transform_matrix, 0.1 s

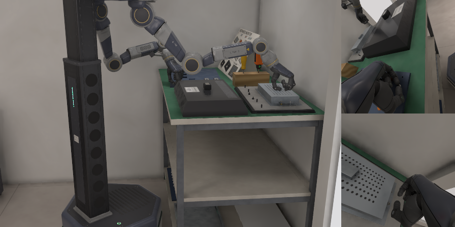R 532 -635 77, 0 0 -100, 73 -69 0, 4, tips 18 33 106, 18 61 108, 7 43 74, -10 40 66, -22 39 60. L 449 23 8, 1 0 -100, -1 100 0, 0, tips 18 -36 106, 19 -55 108, 6 -43 68, -10 -40 61, -21 -40 55. Base. Camera -955 -1667 525, 60 74 -30, 77 -63 -1
right matrix: 0.689 0.725 -0.001 0.532 0.725 -0.689 -0.002 -0.635 -0.002 0.001 -1.000 0.077; gripper: 0.004; thumb: 0.018 0.033 0.106; index: 0.018 0.061 0.108; middle: 0.007 0.043 0.074; ring: -0.010 0.040 0.066; little: -0.022 0.039 0.060
left matrix: -1.000 -0.009 0.008 0.449 -0.009 1.000 0.003 0.023 -0.008 0.003 -1.000 0.008; gripper: 0.000; thumb: 0.018 -0.036 0.106; index: 0.019 -0.055 0.108; middle: 0.006 -0.043 0.068; ring: -0.010 -0.040 0.061; little: -0.021 -0.040 0.055
base: 0.000 0.000 0.000

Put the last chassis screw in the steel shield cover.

right matrix: 0.689 0.725 -0.001 0.533 0.725 -0.689 -0.002 -0.635 -0.002 0.001 -1.000 0.077; gripper: 0.005; index: 0.018 0.061 0.107; middle: 0.007 0.044 0.074; little: -0.021 0.039 0.060
left matrix: -1.000 -0.009 0.007 0.448 -0.009 1.000 0.003 0.023 -0.007 0.003 -1.000 0.012; thumb: 0.018 -0.041 0.104; index: 0.020 -0.052 0.106; middle: 0.006 -0.043 0.066; ring: -0.010 -0.040 0.060; little: -0.021 -0.041 0.053
